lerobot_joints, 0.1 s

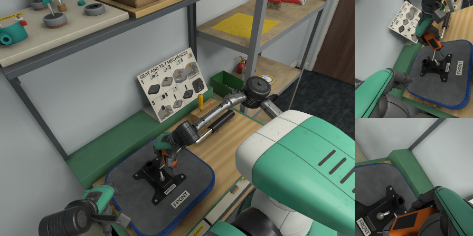R joints 111 19 -88 108 69 -86 67, 445 61 303, 5 -15 -99, 94 34 0, 35, tips 15 18 125, 21 68 126, 4 68 125, -12 68 121, -28 86 110. L joints 95 96 -50 116 121 -89 -16, 343 339 418, 1 0 -100, -70 71 -1, 96, tips 15 12 123, 21 -106 124, 4 -106 125, -13 -107 122, -28 -104 102. Torso joints 272. Base. Camera -8 368 1027, 55 -46 -69, -69 -72 -8
{"right_j1.pos": 111.4, "right_j2.pos": 19.0, "right_j3.pos": -87.8, "right_j4.pos": 108.1, "right_j5.pos": 69.2, "right_j6.pos": -86.5, "right_j7.pos": 67.2, "right_grip.pos": 37, "right_thumb_x.pos": 14.9, "right_thumb_y.pos": 17.5, "right_thumb_z.pos": 124.5, "right_index_x.pos": 21.5, "right_index_y.pos": 67.6, "right_index_z.pos": 125.5, "right_middle_x.pos": 4.3, "right_middle_y.pos": 68.2, "right_middle_z.pos": 124.9, "right_ring_x.pos": -11.9, "right_ring_y.pos": 68.3, "right_ring_z.pos": 120.8, "right_little_x.pos": -27.7, "right_little_y.pos": 86.2, "right_little_z.pos": 110.1, "left_j1.pos": 95.4, "left_j2.pos": 96.0, "left_j3.pos": -50.4, "left_j4.pos": 115.7, "left_j5.pos": 121.2, "left_j6.pos": -89.0, "left_j7.pos": -15.9, "left_grip.pos": 100, "left_thumb_x.pos": 15.1, "left_thumb_y.pos": 12.0, "left_thumb_z.pos": 123.1, "left_index_x.pos": 21.1, "left_index_y.pos": -105.7, "left_index_z.pos": 124.2, "left_middle_x.pos": 4.0, "left_middle_y.pos": -106.2, "left_middle_z.pos": 125.3, "left_ring_x.pos": -12.5, "left_ring_y.pos": -106.9, "left_ring_z.pos": 121.5, "left_little_x.pos": -28.1, "left_little_y.pos": -104.4, "left_little_z.pos": 102.2, "t1.pos": 272.5, "forward.pos": 0.0, "left.pos": 0.0, "turn_left.pos": 0.0}

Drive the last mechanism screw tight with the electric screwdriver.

{"right_j1.pos": 111.6, "right_j2.pos": 22.8, "right_j3.pos": -88.7, "right_j4.pos": 111.2, "right_j5.pos": 68.8, "right_j6.pos": -90.5, "right_j7.pos": 72.3, "right_grip.pos": 21, "right_thumb_x.pos": 14.6, "right_thumb_y.pos": 66.2, "right_thumb_z.pos": 104.4, "right_index_x.pos": 20.1, "right_index_y.pos": 40.6, "right_index_z.pos": 114.7, "right_middle_x.pos": 5.0, "right_middle_y.pos": 53.2, "right_middle_z.pos": 118.0, "right_ring_x.pos": -11.8, "right_ring_y.pos": 58.8, "right_ring_z.pos": 118.1, "right_little_x.pos": -28.0, "right_little_y.pos": 87.6, "right_little_z.pos": 109.4, "left_j1.pos": 95.2, "left_j2.pos": 96.2, "left_j3.pos": -50.6, "left_j4.pos": 115.8, "left_j5.pos": 121.2, "left_j6.pos": -88.8, "left_j7.pos": -16.1, "left_grip.pos": 100, "left_thumb_x.pos": 15.1, "left_thumb_y.pos": 12.0, "left_thumb_z.pos": 123.1, "left_index_x.pos": 21.1, "left_index_y.pos": -105.7, "left_index_z.pos": 124.2, "left_middle_x.pos": 4.0, "left_middle_y.pos": -106.2, "left_middle_z.pos": 125.3, "left_ring_x.pos": -12.5, "left_ring_y.pos": -106.9, "left_ring_z.pos": 121.5, "left_little_x.pos": -28.1, "left_little_y.pos": -104.4, "left_little_z.pos": 102.2, "t1.pos": 273.6, "forward.pos": 0.0, "left.pos": 0.1, "turn_left.pos": 0.0}
